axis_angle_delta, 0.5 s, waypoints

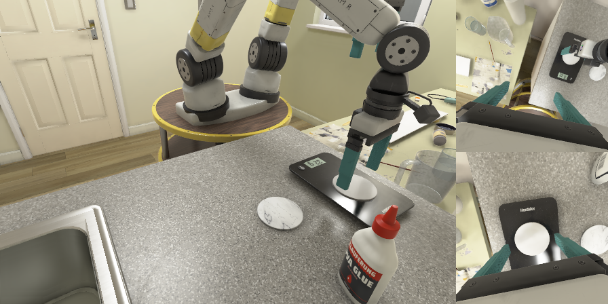R 655 -100 60, 0 0 -100, 0 -100 0, 110. L 512 80 278, 0 0 -100, 0 -100 0, 110. Camera 853 -621 396, -67 52 -52, 60 80 2

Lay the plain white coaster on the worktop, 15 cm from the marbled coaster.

right position: 0.1 -0.1 -2.8
left position: 0.0 0.0 0.0
